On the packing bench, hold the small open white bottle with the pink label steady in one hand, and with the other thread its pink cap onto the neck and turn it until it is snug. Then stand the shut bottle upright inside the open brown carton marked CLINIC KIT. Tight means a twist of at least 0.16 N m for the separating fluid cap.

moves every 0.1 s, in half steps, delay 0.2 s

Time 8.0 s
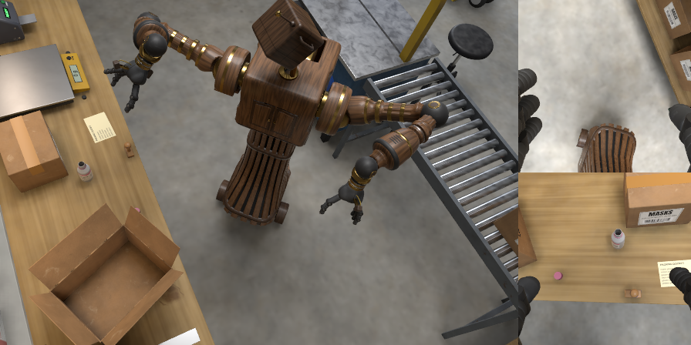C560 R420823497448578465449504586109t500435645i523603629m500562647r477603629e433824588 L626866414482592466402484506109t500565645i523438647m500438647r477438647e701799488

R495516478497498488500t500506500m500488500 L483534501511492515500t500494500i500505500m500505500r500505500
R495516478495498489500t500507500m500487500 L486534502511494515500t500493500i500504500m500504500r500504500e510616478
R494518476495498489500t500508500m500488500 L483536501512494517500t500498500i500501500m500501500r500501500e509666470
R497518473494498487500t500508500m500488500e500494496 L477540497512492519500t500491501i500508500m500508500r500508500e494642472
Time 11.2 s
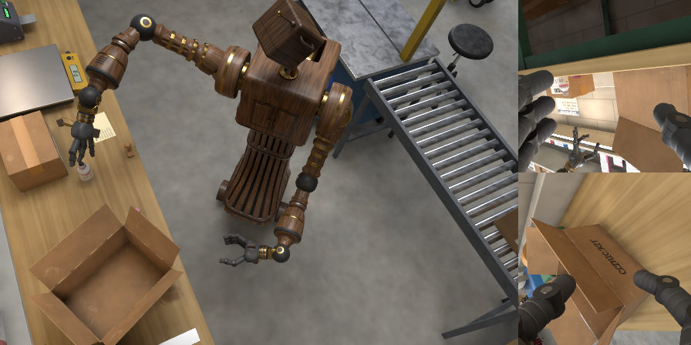C560 R382860449479566428508575566048t500466645i523600632m500532647r477600632e432807567 L523945400404525510485481403083t500551645i523450647m500450647r477450647e610919474

R465510494492512501500 L439528494519486505500
R477506497494508501500 L462518497514490503500
L485508500
R500498500 L497500499
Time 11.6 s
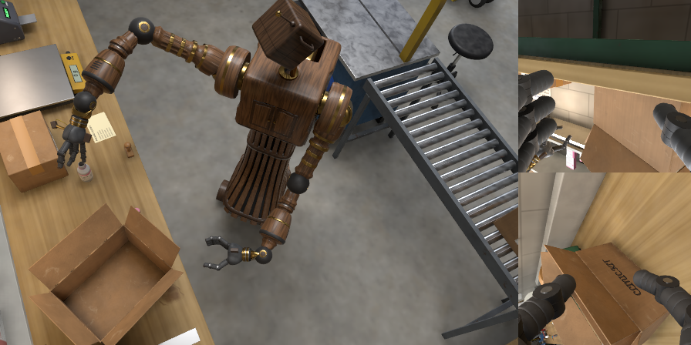C560 R373863447472561426515579559048t500466645i523600632m500532647r477600632e432807562 L507952398402518504496498400083t500551645i523450647m500450647r477450647e599913470

hold
L502498499
hold
R502500499497502499500
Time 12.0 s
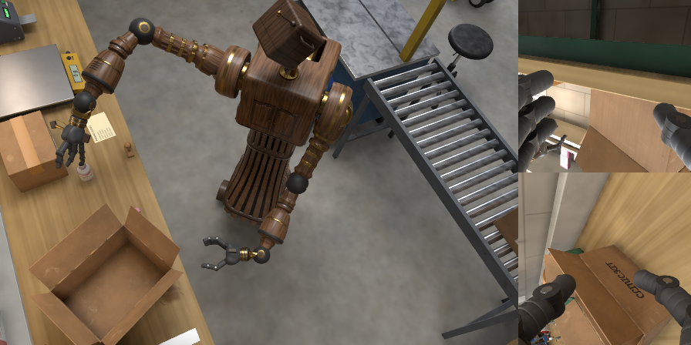C560 R372863447471560425516580558048t500466645i523600632m500532647r477600632e431807562 L506952398402518503497500400083t500551645i523450647m500450647r477450647e598912469

R503500497492502497500
R506498493486504493500
R507500491479506487500
R506498489474508485500
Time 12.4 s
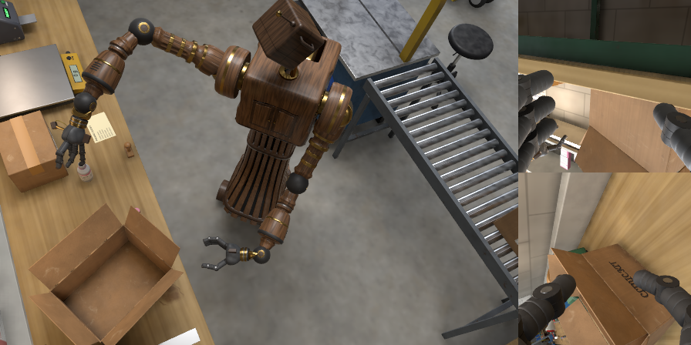C560 R372863446471557423518582554048t500466645i523600632m500532647r477600632e431808562 L506952398402518503497500400083t500551645i523450647m500450647r477450647e598912469

R506498489469512483500
R504496489463514479500
R499494494459518476500
R496496500458522473500
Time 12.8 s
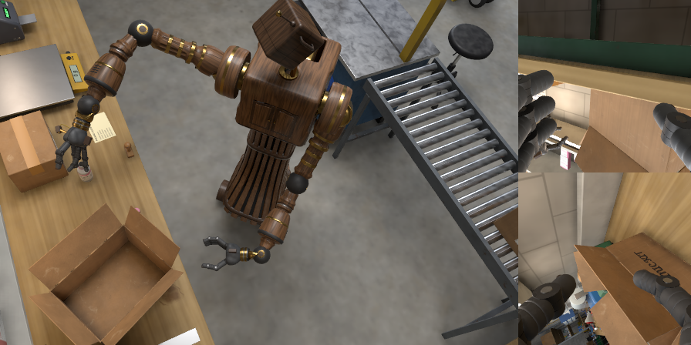C560 R374863443471543415532588534048t500466645i523600632m500532647r477600632e430813565 L506952398402518503497500400083t500551645i523450647m500450647r477450647e598912469

R492498506457526471500
R486504513456530469500
R481510521456534464500
R477520532458538464500
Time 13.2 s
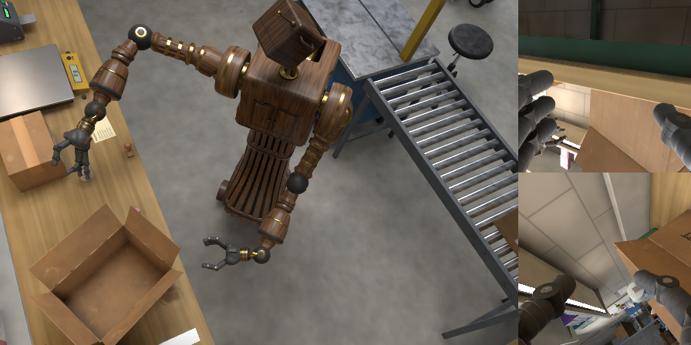C560 R372861443462522410554584497048t500466645i523600632m500532647r477600632e428823570 L506952398402518503497500400083t500551645i523450647m500450647r477450647e598912469

R476532541462542462500
R479544548465544460500
R484556553469544459500
R491566554474544459500
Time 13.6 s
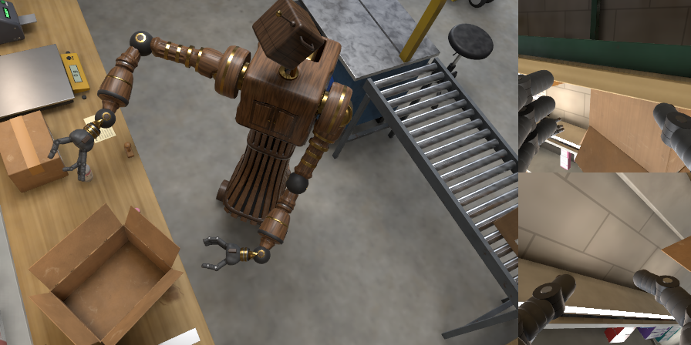C560 R366867451440510421568559456048t500466645i523600632m500532647r477600632e427837575 L506952398402518503497500400083t500551645i523450647m500450647r477450647e598912469

R500574555480544459500
R510580554484542459500
R519582553489538459500
R529582551492534462500
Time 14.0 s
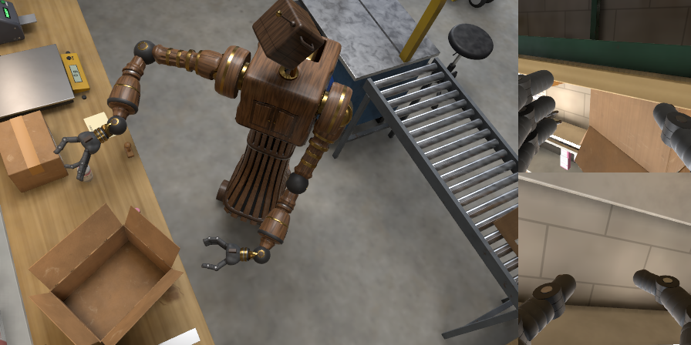C560 R364883463421519442561527425048t500466645i523600632m500532647r477600632e429853579 L506952398402518503497500400083t500551645i523450647m500450647r477450647e598912469

R535578546496532465500
R536570539499528468500
R536560532500524470500
R536552528502518475500
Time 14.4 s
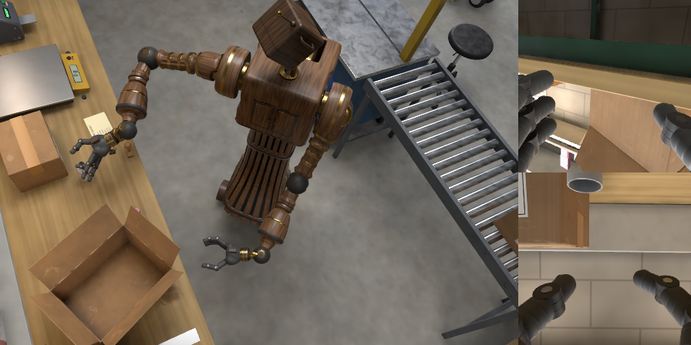C560 R371901474417540462544507411048t500466645i523600632m500532647r477600632e431863580 L506952398402518503497500400083t500551645i523450647m500450647r477450647e598912469

R534542522502514480500
R527530517502512484500
R517518510500508491500
R507508506500502496500
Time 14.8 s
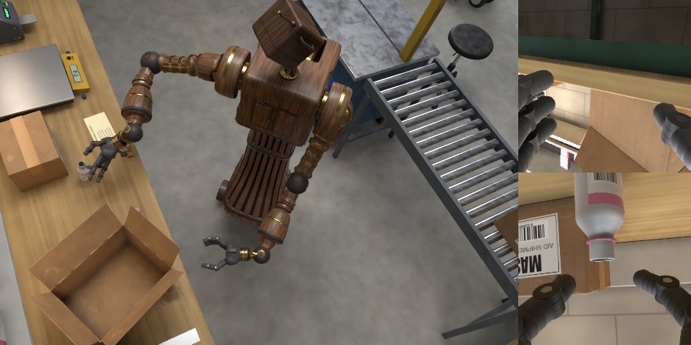C560 R378912479420554472534501406048t500466645i523600632m500532647r477600632e433870581 L506952398402518503497500400083t500551645i523450647m500450647r477450647e598912469

hold
R500498500
hold
hold
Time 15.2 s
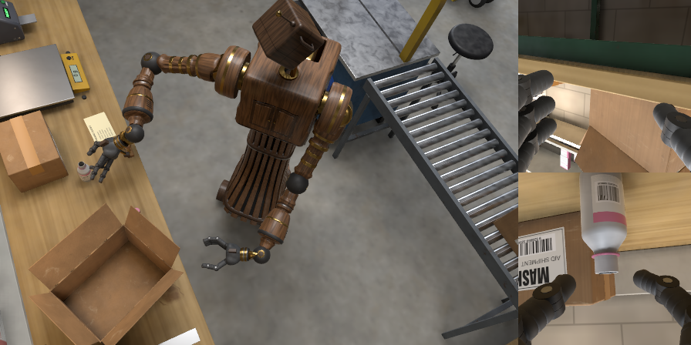C560 R380915481422557474531500405048t500466645i523600632m500532647r477600632e434871581 L506952398402518503497500400083t500551645i523450647m500450647r477450647e598912469

hold
R487504495m500499500
R473512488t500505500i500502498m500493499r500502498
R467520484t500503500i500503497m500497500r500503497
R465522485t500509498i500502498m500487497r500502498
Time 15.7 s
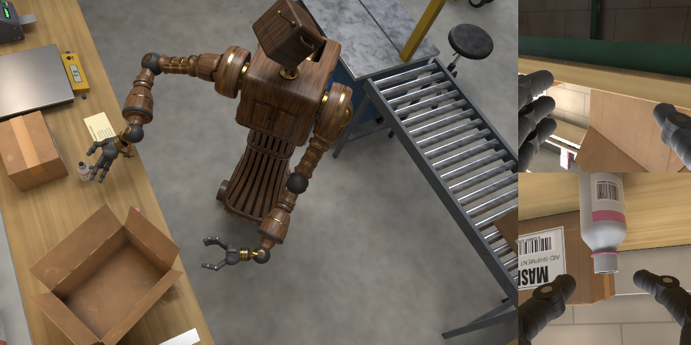C560 R380914481422557474531500405048t500466645i523600632m500532647r477600632e435873580 L506952398402518503497500400083t500551645i523450647m500450647r477450647e598912469

R472518490t500501500m500501500
R482514495
R492506497
Ri500503498m500503501r500503498
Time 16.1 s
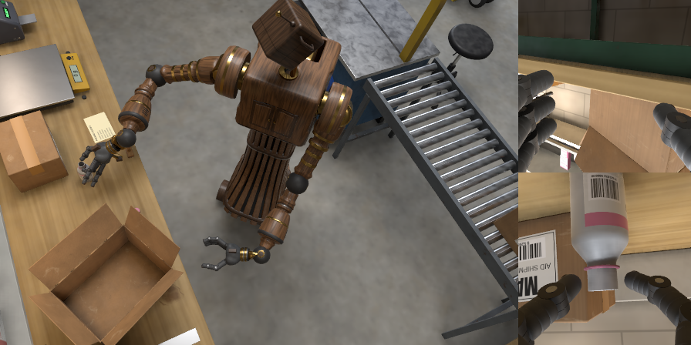C560 R372919477422558475531500405034t500472644i523598633m500523645r477598633e439884575 L506953398402518503497500400083t500551645i523450647m500450647r477450647e598912469

hold
Rt500504500i500504496m500497500r500504496
Rt500512500m500488500
hold
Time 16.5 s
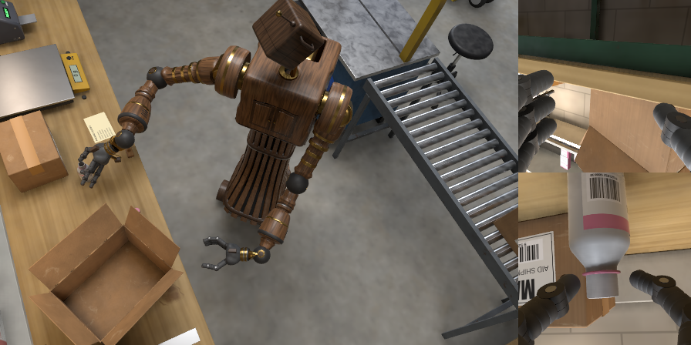C560 R371920477422557474531500405041t500470645i523600632m500529646r477600632e439886574 L506952398402518503497500400083t500551645i523450647m500450647r477450647e598912469

Rt500512500m500488500
Rt500504499m500495498
Rt500511495i500497503m500482492r500497503
Rt500521489i500495504m500467481r500495504
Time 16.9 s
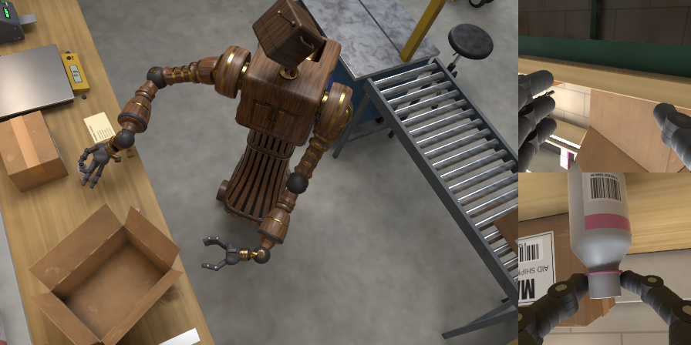C560 R371920477422557474531500405022t500479645i523602629m500519647r477602629e439886574 L506952398402518503497500400083t500551645i523450647m500450647r477450647e598912469

Rt500527485i500494505m500460475r500494505
Rt500526486i500494505m500462477r500494505
Rt500526487i500494505m500461477r500494505
Ri500493505r500493505
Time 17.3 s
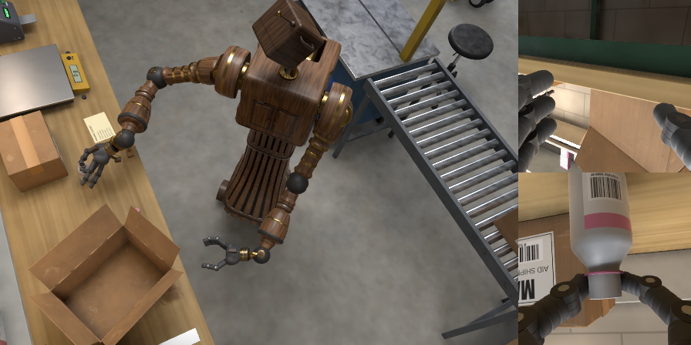C560 R371920477422557474531500405017t500482644i523598633m500517645r477598633e439886574 L506952398402518503497500400083t500551645i523450647m500450647r477450647e598912469

Ri500493505r500493505
Ri500493504r500493504
Ri500493504r500493504
Ri500493504r500493504
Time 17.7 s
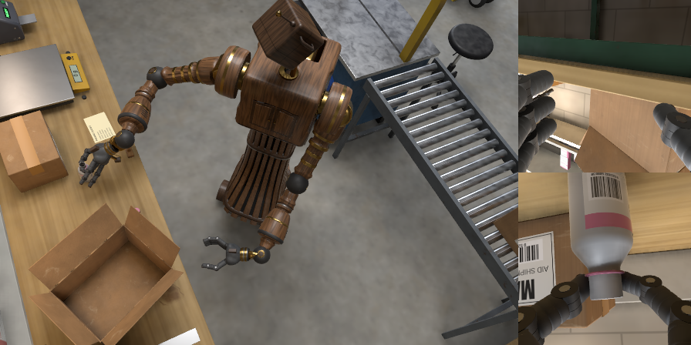C560 R371920477422557474531500405017t500483643i523591638m500517645r477591638e439886574 L506952398402518503497500400083t500551645i523450647m500450647r477450647e598912469

Ri500493504r500493504
R501496502
hold
hold
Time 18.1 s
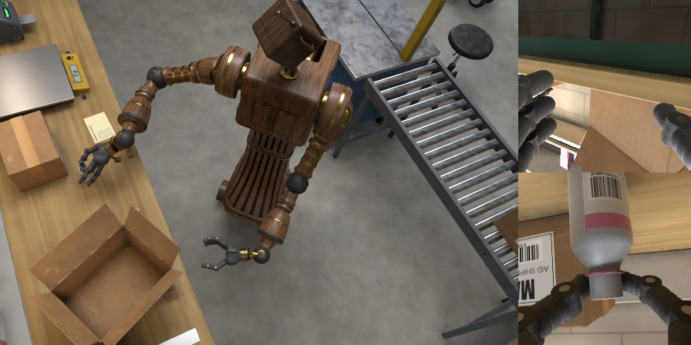C560 R371920477422557474531500405017t500483643i523583643m500517645r477583643e439886574 L506952398402518503497500400083t500551645i523450647m500450647r477450647e598912469

hold
R507486497500492500500
R519474489500484500500
R541468480500474500500
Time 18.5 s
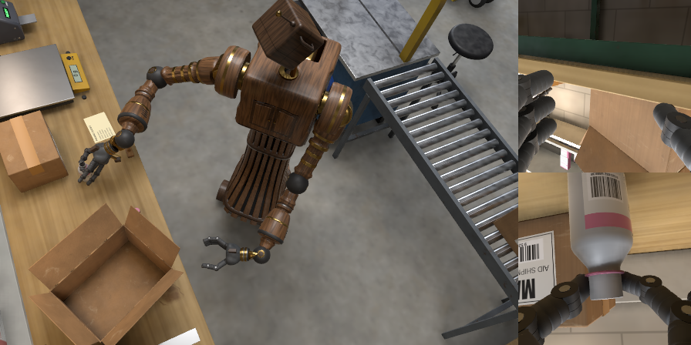C560 R371920477422557474531500405017t500483643i523580644m500517645r477580644e439886575 L506952398402518503497500400083t500551645i523450647m500450647r477450647e598912469

R563466469500468500500
R579468461500464500500
R587474458500464500500
R588478457499466498500
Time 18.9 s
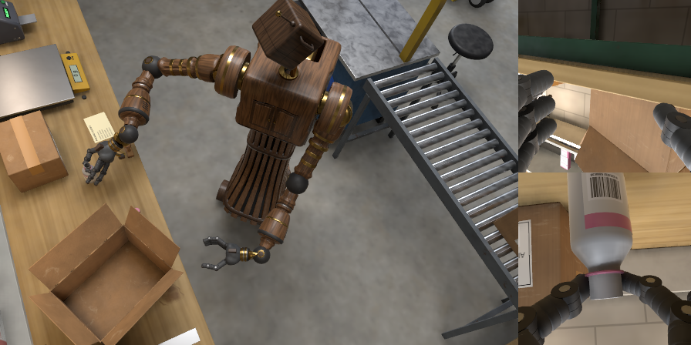C560 R377915473427557463545500411017t500483643i523580645m500517645r477580645e434873579 L506952398402518503497500400083t500551645i523450647m500450647r477450647e598912469

R589480459501466497500
R590482461500466500500
R591484463500466500500
R593486462500466500500
